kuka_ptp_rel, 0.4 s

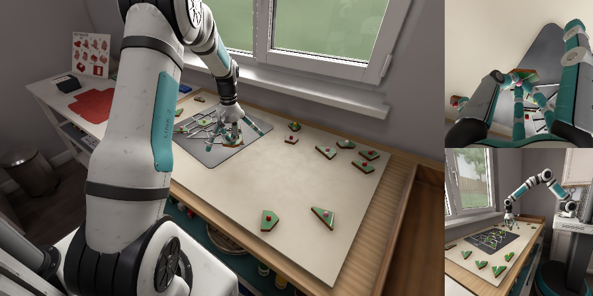R joints -26 38 92 -3 54 -31, 573 238 86, -5 -8 -100, 51 86 -9, 11, tips 0 -14 146, 102 -34 138, 8 11 146, -8 11 146, -107 -35 135. Torso joints 624. Base. Camera 44 -211 613, 56 53 -63, 64 -76 -7

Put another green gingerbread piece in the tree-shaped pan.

PTP_REL {A1 -6.69, A2 13.13, A3 -23.28, A4 -0.83, A5 9.08, A6 -15.28}
GRIP(0.0)
